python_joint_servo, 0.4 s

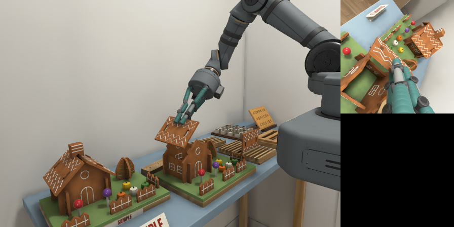R joints 59 -54 40 107 40 70 109, 501 57 211, -2 75 -66, -4 66 75, 13. Torso joints 854. Base. Camera -9 572 381, 72 -66 -19, -68 -73 -4
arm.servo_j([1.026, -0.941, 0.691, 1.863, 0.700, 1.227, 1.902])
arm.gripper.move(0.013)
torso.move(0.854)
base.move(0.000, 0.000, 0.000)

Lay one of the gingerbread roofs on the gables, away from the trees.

arm.servo_j([1.069, -0.991, 0.829, 1.864, 0.841, 1.146, 1.809])
arm.gripper.move(0.008)
torso.move(0.855)
